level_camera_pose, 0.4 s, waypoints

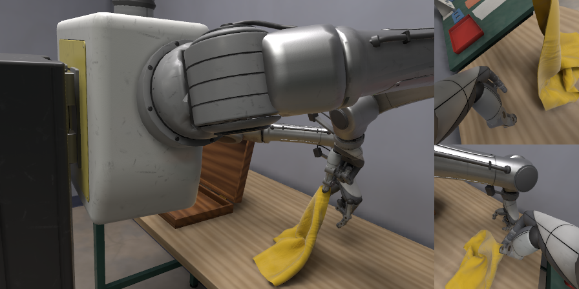R 308 316 833, -28 96 6, 72 17 67, 0, tips 17 42 135, 18 56 136, 7 48 68, -11 47 60. L 376 454 960, -26 94 23, -50 -34 80, 37, tips 13 -14 134, 16 -88 135, 7 -47 80, -11 -44 71. Base. Camera 534, 2 26 97, 100 -7 0
R577579458472596506572517567000t500500500i500500500m500500500r500500500 L594613490474594523450466580037t500500500i500500500m500500500r500500500 B500500500

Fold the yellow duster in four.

Rt505535482i507466481 Lr500500499
